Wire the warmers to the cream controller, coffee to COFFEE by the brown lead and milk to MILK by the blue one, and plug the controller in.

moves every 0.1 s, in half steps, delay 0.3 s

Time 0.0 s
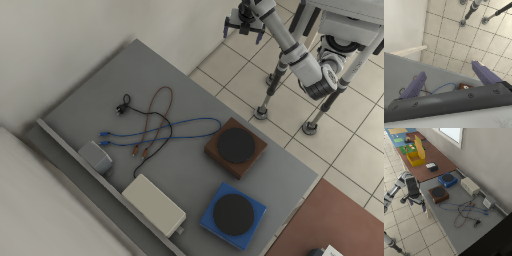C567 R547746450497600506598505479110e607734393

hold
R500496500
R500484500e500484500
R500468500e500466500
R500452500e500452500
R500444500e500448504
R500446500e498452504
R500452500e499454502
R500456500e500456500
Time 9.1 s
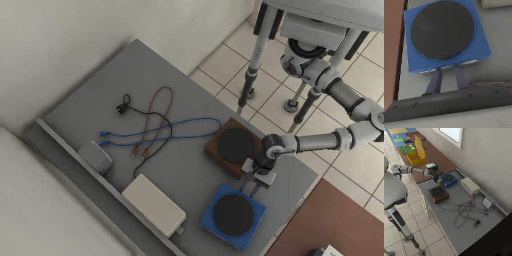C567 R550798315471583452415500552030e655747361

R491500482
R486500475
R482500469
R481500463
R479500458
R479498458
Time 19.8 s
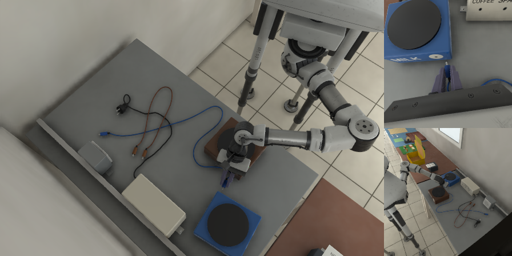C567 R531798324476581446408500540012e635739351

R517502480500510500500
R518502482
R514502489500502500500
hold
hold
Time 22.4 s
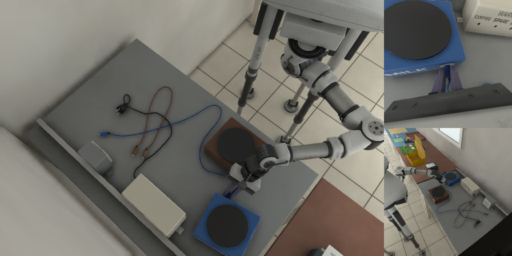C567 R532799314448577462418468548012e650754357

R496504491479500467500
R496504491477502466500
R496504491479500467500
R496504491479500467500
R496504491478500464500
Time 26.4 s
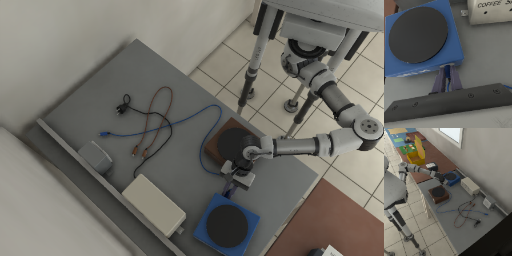C567 R532799314470581449414500550012e639742352

hold
hold
hold
hold
hold
R503480504
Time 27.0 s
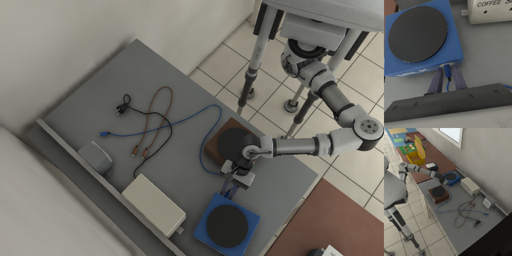C567 R532799315470581449414500550024e639742352

R505458507
R506432514e506454514
R502418519497498501497e504450515
R487408525496496503500e490448511
R468412533496494503500
R441426542496494503500
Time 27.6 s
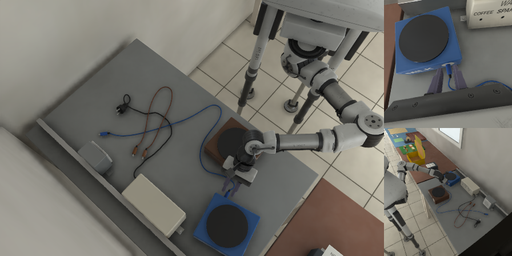C567 R533788317470580448413500550024e641734354

R417442548495494502500e414488470
R403460550494494504500e396498465
R398472551494494504500e385496471
R398482551492492503500e377506473
R397490553492492503500e373512481
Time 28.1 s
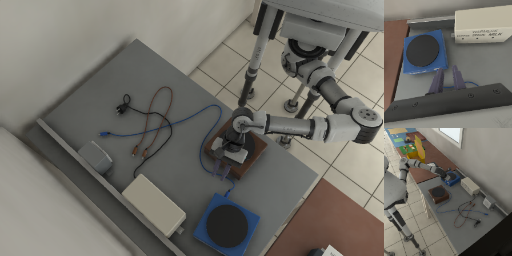C567 R518770327471577444411500546021e625728350

R397498553494494504500
R397498553494494504500
R396498555492494503500
R394504554492494503500
R395510552492494503500
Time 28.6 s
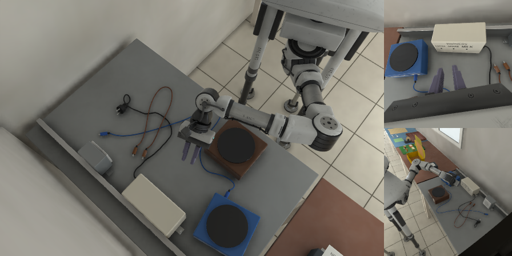C567 R492768341473573438408500540021e594727348

R398518551494494504500
R402528551494494504500
R409540548494494504500
R426556539492494503500
R445570528494494504500e432530533
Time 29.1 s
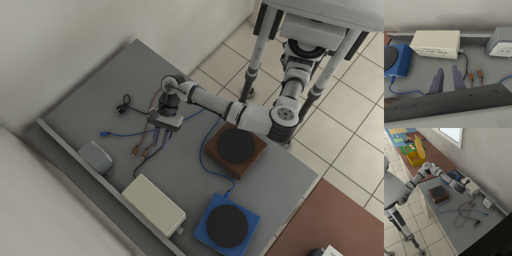C567 R469770352475569432406500535021e569727354

R470580516495496502500e456528520
R486576506496496503500
R496566503497498501500
R499548502
R500526500
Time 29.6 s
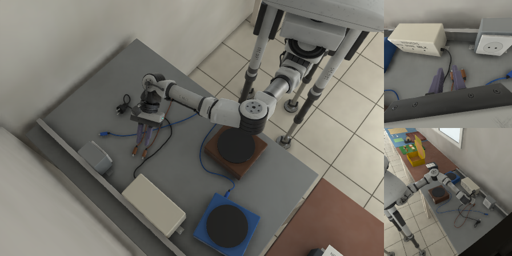C567 R454788360477565427405500530021e548735363

hold
hold
hold
R499518493500500500505
R498534486500502500500
R496550482
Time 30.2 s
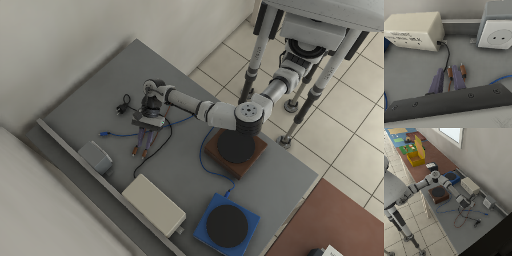C567 R454794360477564427404500530021e546739363

R495552484500504500500
R497546492
R499532497
R500514500
hold
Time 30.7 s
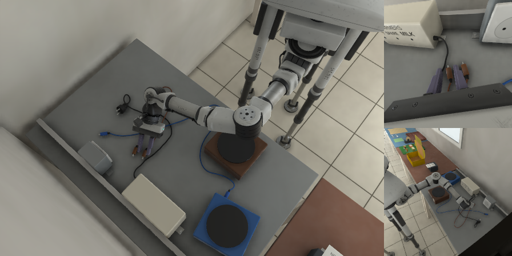C567 R453805357476565427405500531026e546745362

hold
R500502500500500500474
hold
hold
hold
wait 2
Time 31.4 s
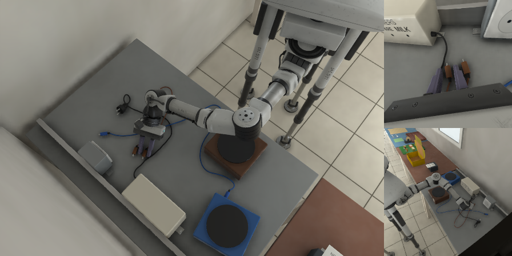C567 R453807357476564427405500532021e546746362

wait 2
R504482496
R509464491500504500500
R527454473500508500500
R549460453500514500500
R567472433500516500500
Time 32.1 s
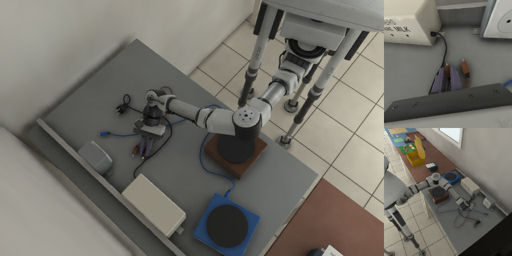C567 R454805357476564427405500532012e548744361

R576480424500518500500
R580488422500518500500e620470458
R580488422500518500500
R582488423500518500500
R582488423502518501500
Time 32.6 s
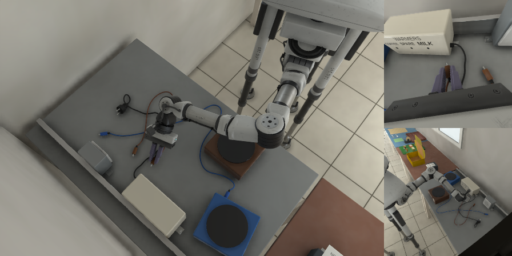C567 R466797345468564431409500542012e566738352

R582488423502518501500
R579488423500518500500e619486500
R569496425500518500500e600490506
R554506433500516500500e580498507
R527518451500512500500
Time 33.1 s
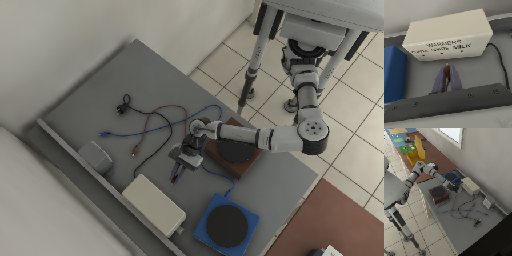C567 R486794325457564437417499556012e597733346

R505524469500508500500
R494518486
hold
hold
R500500500
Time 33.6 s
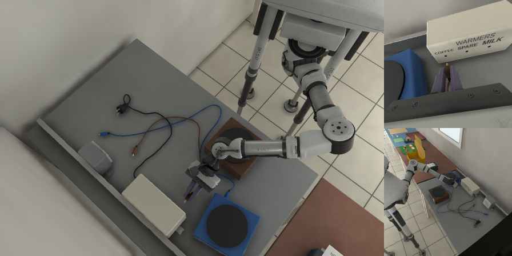C567 R496797311449564443425500566012e613734346

hold
R494504495
R486506484
R480508478
R483504480
R486502484
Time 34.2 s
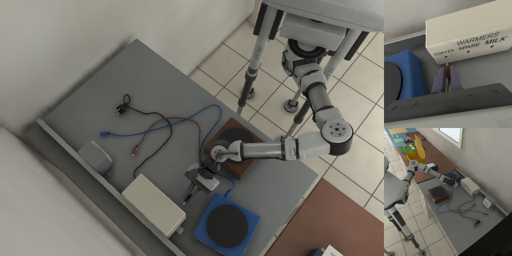C567 R495798309449564443425500566012e612735346

R488500485
R488500485
R485500481499500502500
R480500477496500503500e483502498
R479502476
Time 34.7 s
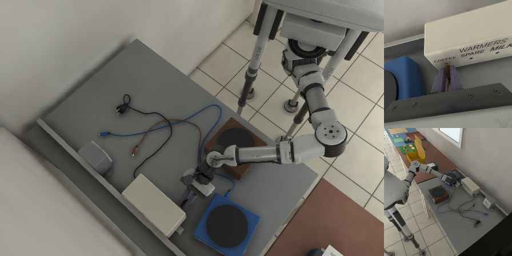C567 R492798306450565443425500566012e608736345

R478502473
hold
R483502480496500504500
hold
hold
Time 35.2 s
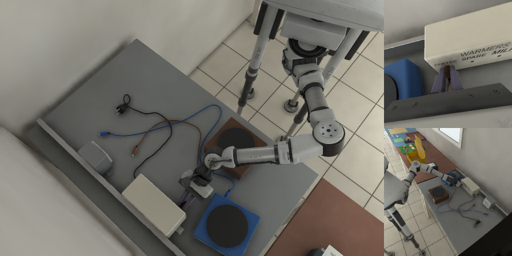C567 R491798304450565443425500566012e606736345

R492500489498500504500
R500500500500500500500
R502498501
hold
hold
R499498502500500500512
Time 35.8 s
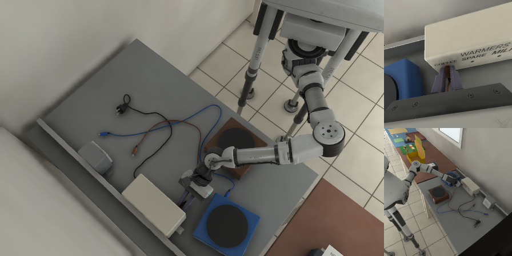C567 R491798304450565443425500566012e607736345

hold
hold
hold
hold
hold
hold
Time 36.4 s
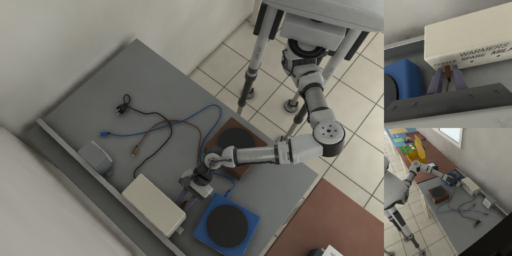C567 R491798305450565443425500566024e607735345

R506484510
R512468522500498500500
R502452544499492502500
R483454565500488500508e473464509
R453466579500486500500e436468508
R432484585500484500500
R421494585500482500500
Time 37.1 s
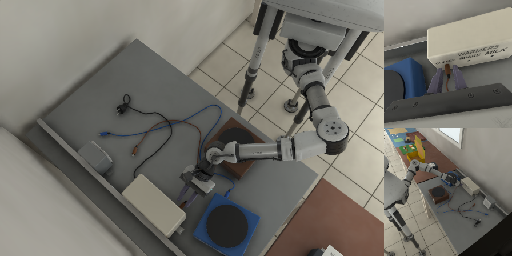C567 R492791310452565441423500563024e607730346

R419498585500482500500
R419496585498482499500
R419498585498484499500e379504531
R419496585500484500500e381504541
R420498583500484500500e383506549
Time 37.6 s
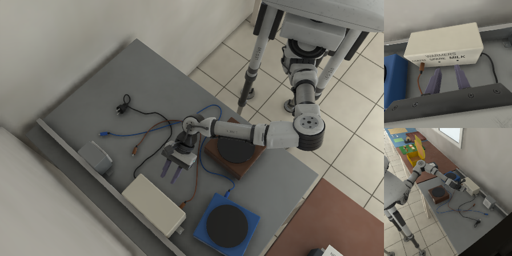C567 R475788331461565435414500552032e580729349

R419498585499482502500e384514556
R422500584497482501500
R430510577498484499500
R443524563500486500500
R465534538500490500500
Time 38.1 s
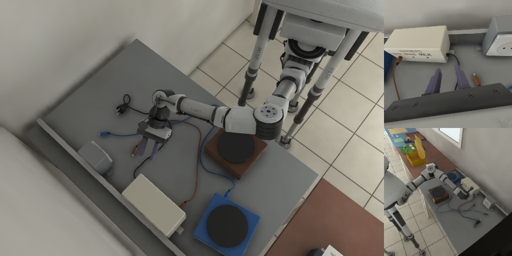C567 R457787350470565430408500540032e557731358

R485536517500492500500
R497524501
hold
hold
hold
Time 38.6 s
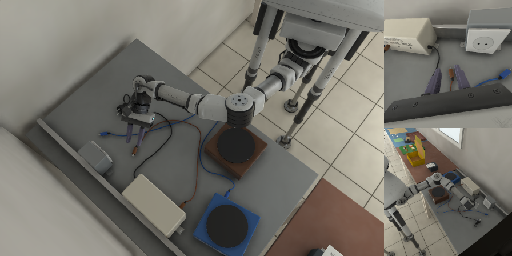C567 R445793363478564427404500529032e539737370

R496516494
R495534488
R495552484
R494554486
R496544491
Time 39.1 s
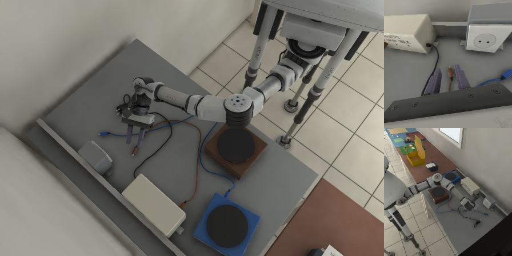C567 R444797362478564427404500529032e538740370

R499530497
R500516500
hold
hold
R500502500500500500468
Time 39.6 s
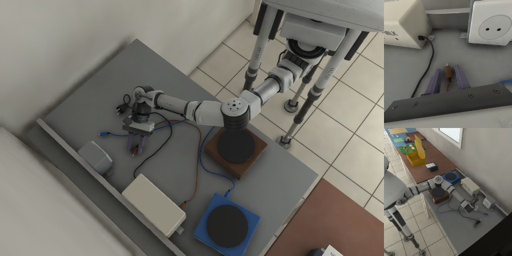C567 R443807360478564427404500529032e537745370

hold
hold
hold
hold
hold
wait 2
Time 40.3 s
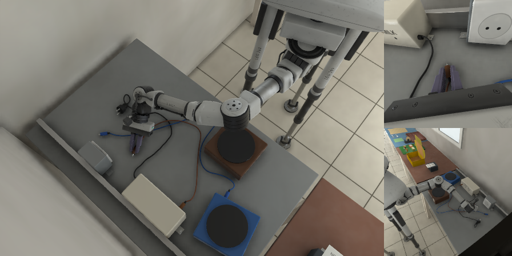C567 R443807360478564427404500529011e537745370

hold
R502482501
R505464507500502500500
R518446527500508500500
R534444548500516500500
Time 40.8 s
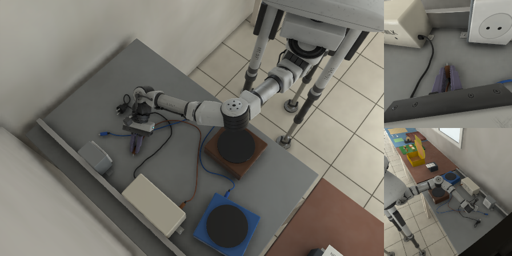C567 R443807360478564427404500529012e537745370

R549448567500522500500
R555456577500526500500
R555464577500524500500
R550468570500522500500
R538478553501516498500e523470494
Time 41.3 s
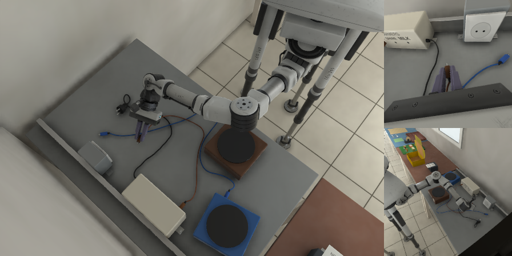C567 R451794371469564430408500540012e543737367

R526484538501512498500
R512492520
hold
hold
hold
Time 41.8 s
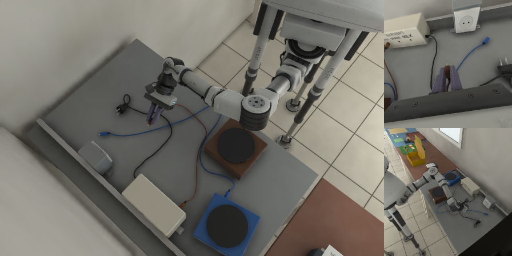C567 R461788385459564435416500554012e550728364

B499502500
B496506500
R502500501 B492512500
B487519500
R502498501 B483526500
B480532500
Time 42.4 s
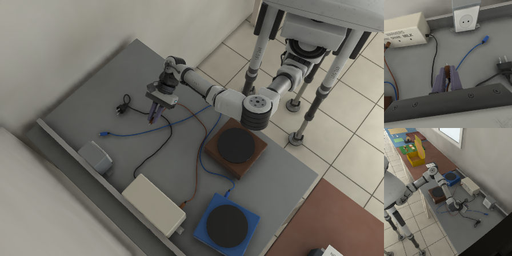C567 R463788385459564435416500554012e552728364

B478537500
B475540500
B473542500
B472544500
B472545500
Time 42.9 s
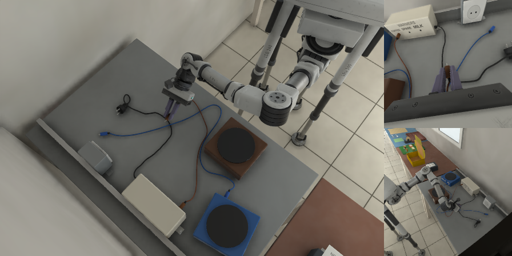C567 R479788389459564435416500554012e566728367

B472544499
B473542499
B475540500
B477536500
B480531500
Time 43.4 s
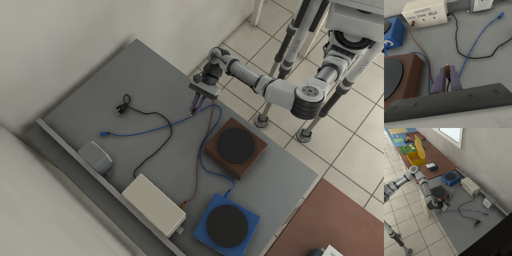C567 R505788395459564435416500554012e591728373

B484525500
B488519500
B492513500
hold
hold
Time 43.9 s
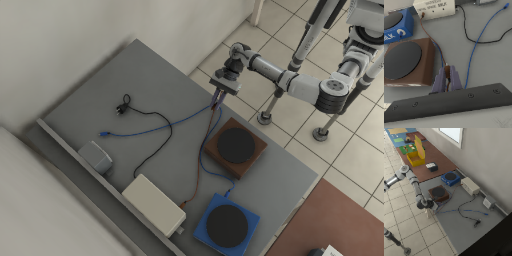C567 R523788399459564435416500554012e611728378

hold
hold
hold
hold
hold
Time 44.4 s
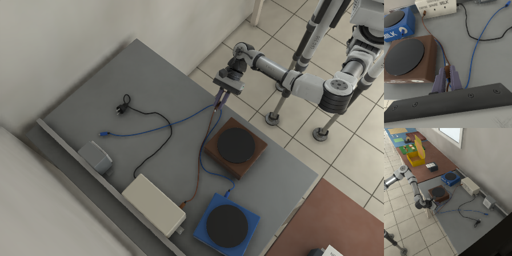C567 R525788400459564435416500554012e615728379

R518506505500504500500
R538514510500510500500
R561522513500514500500
R574526513500516500500
R580528502502516501500e565524455
R578526488500514500500e572534451
